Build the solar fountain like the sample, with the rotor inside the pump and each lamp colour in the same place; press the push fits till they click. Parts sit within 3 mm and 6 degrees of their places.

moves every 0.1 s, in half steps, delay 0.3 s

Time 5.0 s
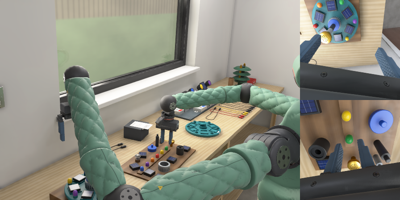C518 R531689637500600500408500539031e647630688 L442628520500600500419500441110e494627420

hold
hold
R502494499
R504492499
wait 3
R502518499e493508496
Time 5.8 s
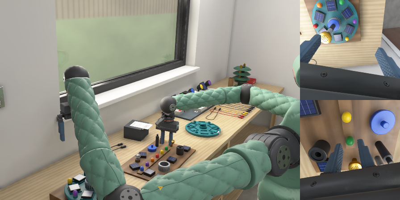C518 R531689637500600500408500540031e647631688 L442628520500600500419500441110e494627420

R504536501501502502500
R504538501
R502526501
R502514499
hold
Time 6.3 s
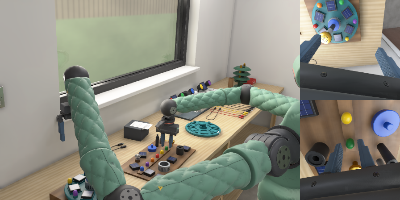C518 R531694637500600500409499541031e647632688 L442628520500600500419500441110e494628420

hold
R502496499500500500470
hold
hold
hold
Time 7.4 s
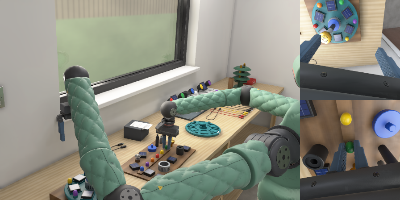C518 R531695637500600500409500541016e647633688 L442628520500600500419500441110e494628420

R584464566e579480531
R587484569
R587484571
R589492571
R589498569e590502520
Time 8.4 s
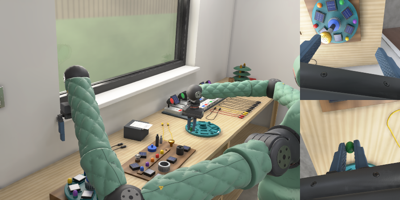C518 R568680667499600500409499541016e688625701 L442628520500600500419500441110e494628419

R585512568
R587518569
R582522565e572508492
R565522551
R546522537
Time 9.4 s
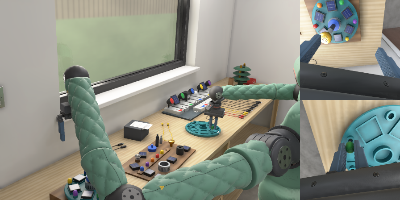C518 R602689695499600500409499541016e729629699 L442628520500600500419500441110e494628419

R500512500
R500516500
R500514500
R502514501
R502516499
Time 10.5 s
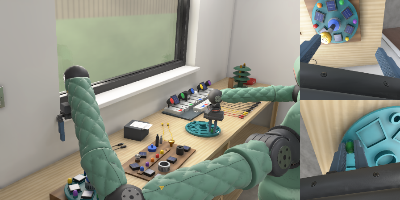C518 R602694695501600501408500540016e728631699 L442628520500600500419500441110e494628420

R502522501
R504526499
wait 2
R502524499
hold
R502522499
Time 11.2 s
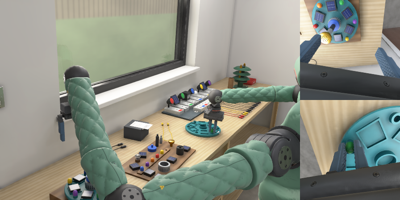C518 R602695695500600501408500540017e728632699 L442628520500600500419500441110e494627420

R502514499
R502504499
R502500499
R502498499500502500511
hold
hold
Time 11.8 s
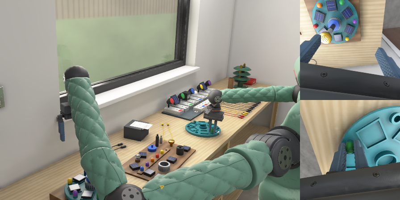C518 R602695695501600501408500540016e728632699 L442628520500600500419500441110e494627420

hold
R502492499
R502470501e493482502
R499448496
R478436475
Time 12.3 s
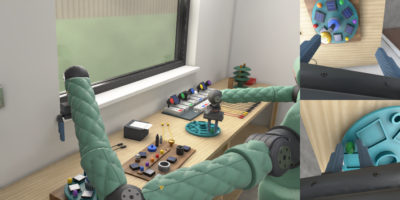C518 R602695695501600501409501541027e728632699 L442628520500600500419500441110e494628420

R450438454500498500503
R430454436
R423472430500500500500e404490510
R422484427e401494507
R424490428e400498502
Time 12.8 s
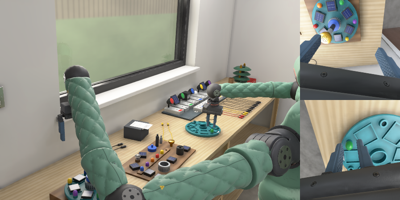C518 R599685692501600501409500540027e723627700 L442627520500600500419500441110e494628419

R421496423499500502500e395504499
R421496425e392504494
R421498425e393506490
R421502425e392508486
R419504425e389510481
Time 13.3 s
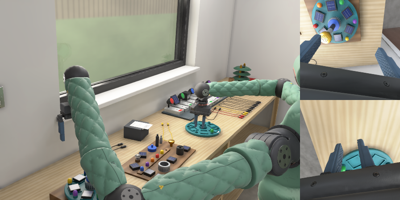C518 R576679672501600501408500540030e699624701 L442628520500600500419500441110e494627420

R422506427e392508477
R421508425e391508473
R423510426
R421510425
R422514427
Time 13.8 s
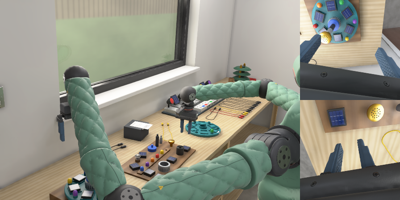C518 R557680655501600501409500540030e673625698 L442628520500600500419500441110e494628420

R424518428499500502500e402514457
R429522433
R444522446
R462524463
R484512483
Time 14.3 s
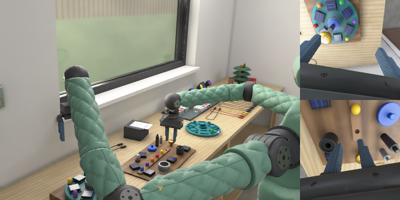C518 R534685634501600500409501540030e648627689 L442628520500600500419500441110e494628420

R495504495
hold
hold
R502516499
R502534499
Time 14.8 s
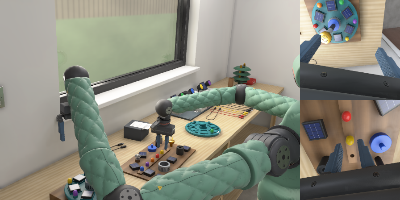C518 R525689626500600500409500540030e638630684 L442628520500600500419500441110e494627420

R504538499
R502524501499500502500
R504512499
R504502499
hold
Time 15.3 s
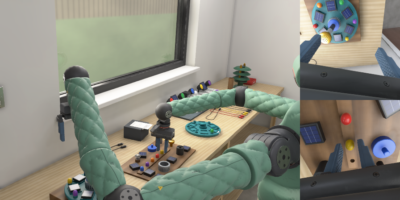C518 R525695626500600500408500540030e638633683 L442628520500600500419500441110e494627419

R502496501500500500470
hold
hold
hold
R502492499
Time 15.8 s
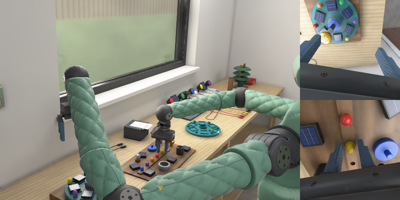C518 R525697626500600500409500540024e638635683 L442628520500600500419500441110e494627420

R502468499e491486495
R507442506e494472498
R519428536e516468510
R537436570e541474523
R549452596e560480531 Le497490503
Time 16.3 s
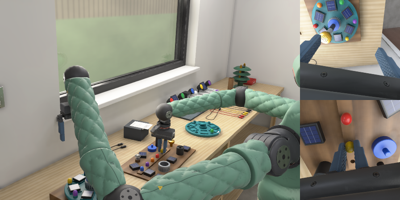C518 R525693626500600500408499540016e638633684 L442628520500600500419500441110e494627420

R555470606e570490533
R554482608e566494530
R552488607
R554494608
R554496608
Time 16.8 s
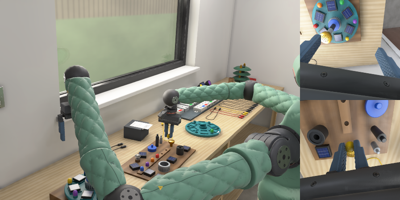C518 R535681646499600500408499540016e652626691 L442627521500600500419500441110e494627420

R554500608e557502517
R554502608e552500514
R554504610e553506512
R554508608e547510510
R554510608e545510508
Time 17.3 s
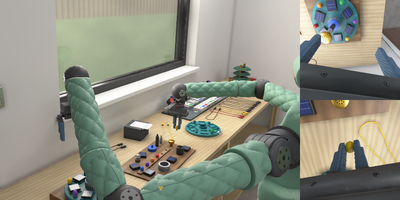C518 R548681674500600500408500540016e671626697 L442628520500600500419500441110e494628420

R554512608e540514506
R554514608e536508505
R553520603
R544522584
R530520558
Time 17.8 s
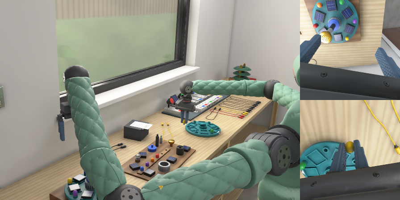C518 R561684702500600500408500540016e687627700 L442627520500600500419500441110e494628419

R518514527
R506504508501500498500
hold
hold
hold
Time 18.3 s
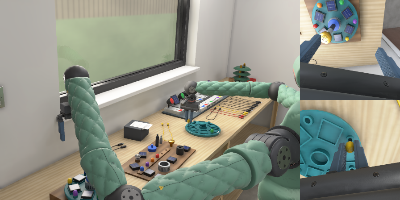C518 R569689718500600500408500540016e695629701 L442628520500600500419500441110e494628420

hold
R504506499501500502500
R502514499
R502516499
R502512501
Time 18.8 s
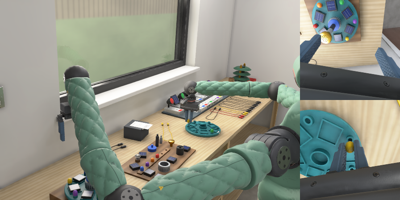C518 R569689718500600500409500540016e695629701 L442628520500600500419500441110e494628420

R502514501
R502516501
R502510499
hold
hold
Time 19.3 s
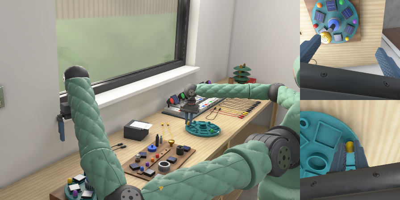C518 R569693718500600501409499540016e695631701 L442628520500600500419500441110e494628420

R502508501
R502516501
R504520501
R504524499
R502524501
hold
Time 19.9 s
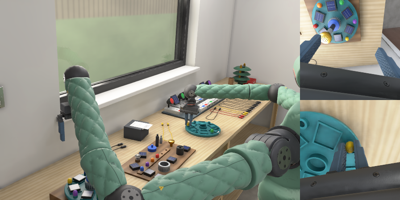C518 R569694718500600501409499540016e695632701 L442628520500600500419500441110e494628420

hold
R502514499e488502499
R502506499
R502502499
R502502499500500500511
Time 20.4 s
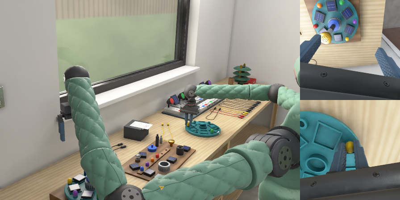C518 R569695718500600501408499540016e695633701 L442628520500600500419500441110e494627420

R502500499
hold
hold
hold
hold
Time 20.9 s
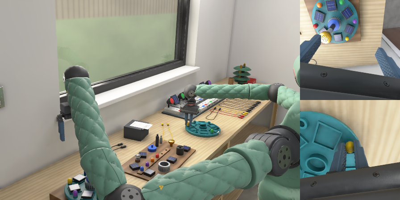C518 R569695718500600500408500540016e695632701 L442628520500600500419500441110e494628420

hold
hold
R502492499
R501470496
R497446487
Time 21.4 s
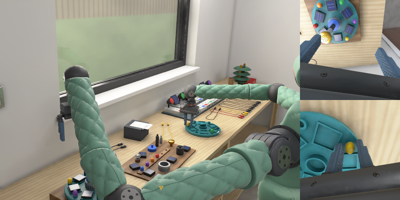C518 R569695718500600500408500540027e695632701 L442628520500600500419500441110e494628419

R481436456
R465442422500500500503e453480496
R452458400e446484494
R453472396e440490492
R452484392e432496490
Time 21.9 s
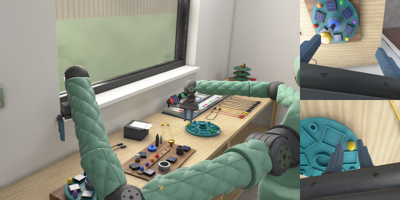C518 R566685712500600501408499540027e694629701 L442627520500600500419500441110e494628419

R452486394
R450492393
R449494389
R450498393e420502481
R450500392
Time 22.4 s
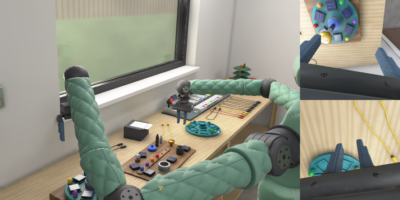C518 R553680685500600501409500540030e681625699 L442628520500600500419500441110e494628420

R452502394
R452504394
R451506396e413506469
R452506394
R452508394
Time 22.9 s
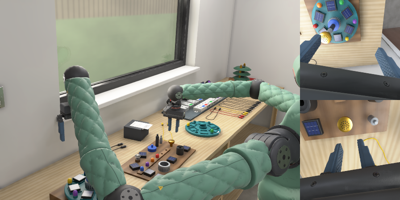C518 R539680657500600501409500540030e663625695 L442628520500600500419500441110e494628420

R452512394
R453516396e411520452
R455520399e418520451
R464524418e433520457
R477528446e449524466
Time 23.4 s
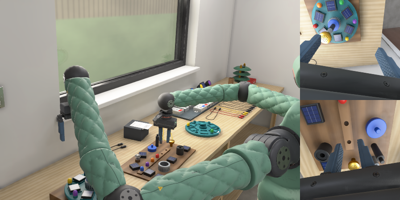C518 R526684630500600501409500540030e642627686 L442628520500600500419500441110e494628420

R490516475e470512480
R498504491e486506490
Re491508494
hold
hold
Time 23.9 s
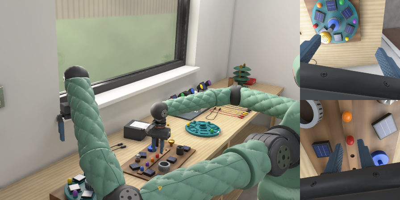C518 R519689615500600501408500540030e629630678 L442628520500600500419500441110e494627420

R502516501
R502534501
R502538499498500499500
R502526499
R504512499
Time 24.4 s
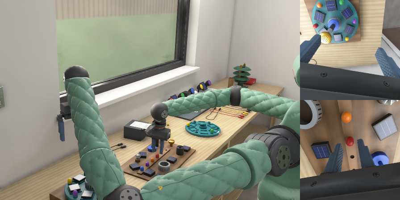C518 R519692615500600500409500540030e629631678 L442628520500600500419500441110e494627420

hold
hold
R502496501499500502470
hold
hold
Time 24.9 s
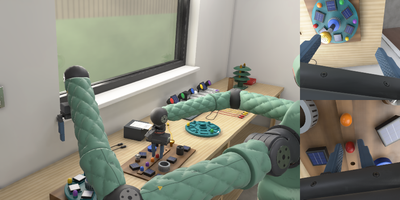C518 R519697615500600500409500540030e629635678 L442628520500600500419500441110e494627420

hold
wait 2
R502492499
R504468499e491482495
R507442504
R523424529
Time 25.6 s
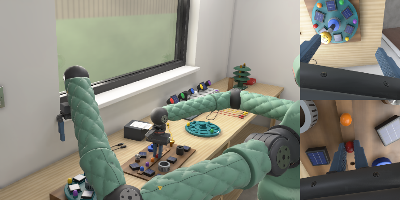C518 R519697615500600499409500540016e629635678 L442628520500600500419500441110e494627420

R543426557
R559442582500500500500
R569460591e572480542
R571472598
R572478596
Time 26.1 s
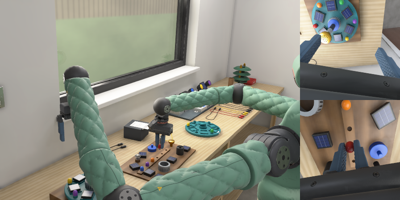C518 R523684621499600500409499540016e635628682 L442628520500600500419500441110e494627420

R571488591
R571490598e581500530
R570492595501500498500e578500527
R572492596e577502521
R571496598e579506521
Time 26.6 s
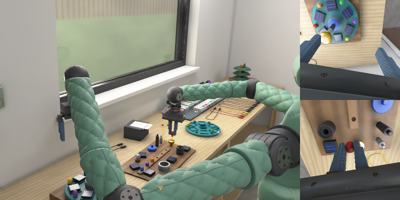C518 R538677642499600500408499540016e658624693 L442628520500600500419500441110e494628419

R570500595e574504516
R570500595e573504513
R572502596e574508511
R572504596e570510508
R572504596e567506505
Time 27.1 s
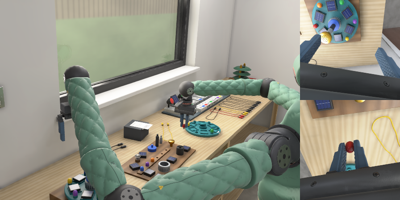C518 R558676670500600500408500540016e681624699 L442627520500600500419500441110e494627419

R570506595e563506504
R571508598e560506501
R571510598e560508499
R570510595
R572514596
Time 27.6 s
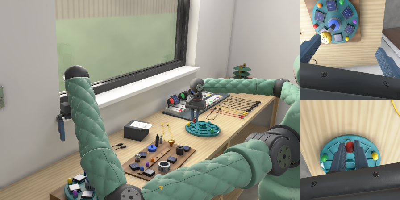C518 R575678694500600500408500540016e702625702 L442628520500600500419500441110e494628419

R568516593
R570522595e540508496
R566526592502500501500
R554528570
R537526547
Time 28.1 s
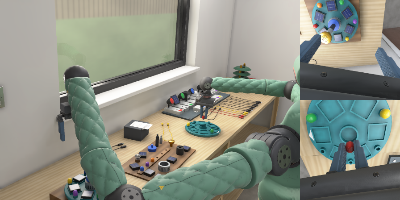C518 R593682719500600499408500540016e719627701 L442628520500600500419500441110e494628419

R519518522
R508506508
hold
hold
R502506499
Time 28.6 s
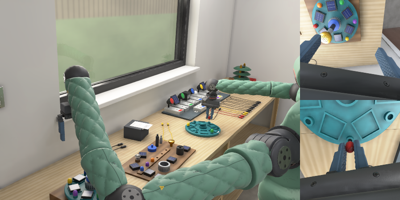C518 R605689735500600500408500540016e727629700 L442628520500600500419500441110e494628420

R502514499
R502516499
R502512499
R502514499
R502516499
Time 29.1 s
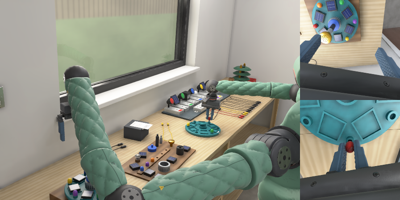C518 R605691735500600500408500540016e727630700 L442628520500600500419500441110e494628420

hold
R502504501
hold
hold
R502508501
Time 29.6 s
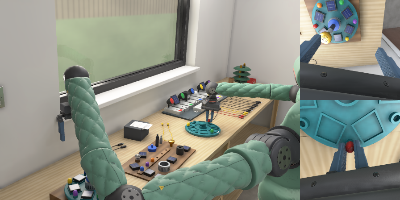C518 R605694735500600500408500540016e727632700 L442628520500600500419500441110e494628420

R502516501
R502520499
R502524499e487508501
Re485506502
R502524499498500499500
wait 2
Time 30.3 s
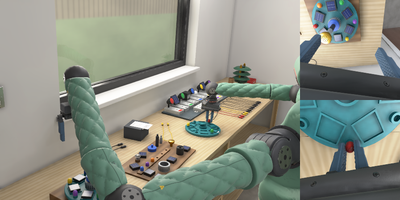C518 R605694735500600500408500540016e726632700 L442628520500600500419500441110e494628420

R502514499
R502504499
R502502499
R502500499500500500511
hold
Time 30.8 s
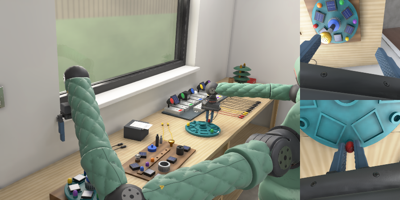C518 R605695735500600500408500540016e726632700 L442628520500600500419500441110e494627420

hold
hold
R502492499
R501468496
R495444488
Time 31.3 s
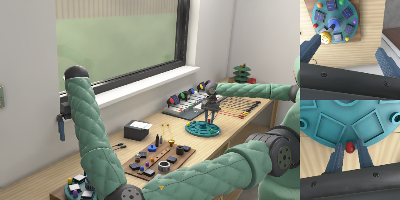C518 R605695735500600499408500540027e726632700 L442628520500600500419500441110e494628420

R477430463
R455434434500500500503e461472506
R440448414
R436462406
R436474404
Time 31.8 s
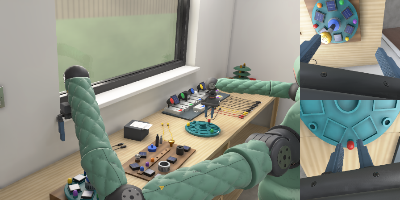C518 R603686732500600500409500540027e725629700 L442627520500600500419500441110e494628419

R437480402e432496505
R438486405e427498503
R435488402e421498502
R436494404e419504499
R433492401e412502497
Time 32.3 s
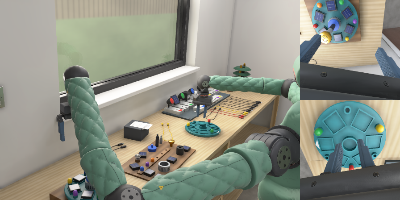C518 R585677707500600500409500540030e713625701 L442627520500600500419500441110e494628420

R433496401e412504495
R435496402e411502491
R437500402e410500488
R435500402
R435500404
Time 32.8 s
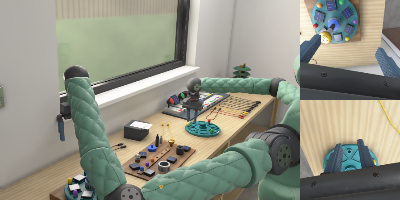C518 R567675682501600500408501540030e694623701 L442628520500600500419500441110e494627419

R436500404
R437504402
R435504402e398508471
R435506404501500502500e398506464
R435508404e399506461
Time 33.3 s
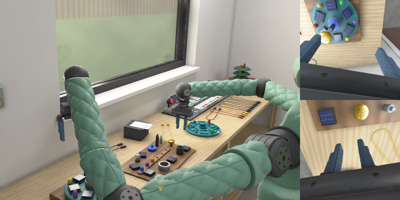C518 R550676657501600500409501540030e672624697 L442628520500600500419500441110e494628420

R437514402e398514456
R436512404e399510452
R436514404
R435516402
R438522407
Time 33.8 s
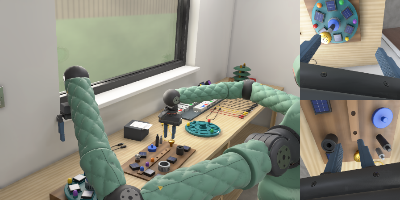C518 R532679632500600500408500540030e648624689 L442628520500600500419500441110e494628420

R443528412e413520439
R455530430
R471528455
R487520478
hold
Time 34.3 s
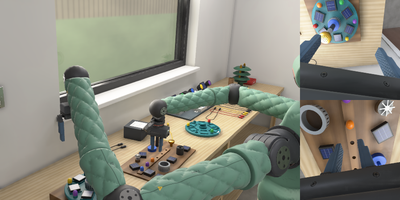C518 R515686608500600500408500540030e626628676 L442628520500600500419500441110e494627420

hold
hold
R502516499
R502534499
R502538501
